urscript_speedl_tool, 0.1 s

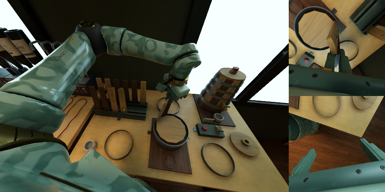R 458 305 6, 1 100 1, 91 -1 42, 110. L 117 337 309, -4 99 11, -39 -11 92, 10. Base. Head 29 45. Camera 594, 0 71 70, 100 0 0

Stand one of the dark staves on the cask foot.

speedl(in_tool([0.000, 0.000, 0.000, 0.00, 0.00, 0.00]), a=5) # right
rq_move(0) # right
speedl(in_tool([0.000, 0.000, 0.000, 0.00, -0.03, -0.01]), a=5) # left
rq_move(199) # left
set_base([0.000, 0.000, 0.00])
set_head([0.00, 0.00])
